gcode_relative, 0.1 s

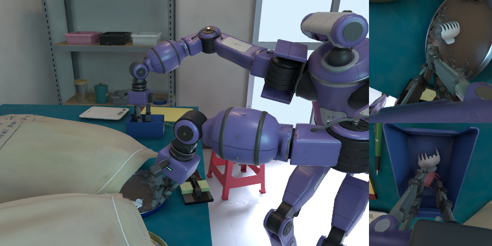R 406 -684 42, 1 0 -100, 81 58 1, 26. L 671 -219 34, 10 -33 -94, 27 -90 34, 2. Camera 1102 302 528, -65 -66 -37, -72 70 1

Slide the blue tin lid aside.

T2 G91 G1 X0.0 Y0.0 Z0.0 A0.0 B0.0 C0.0 S4.6
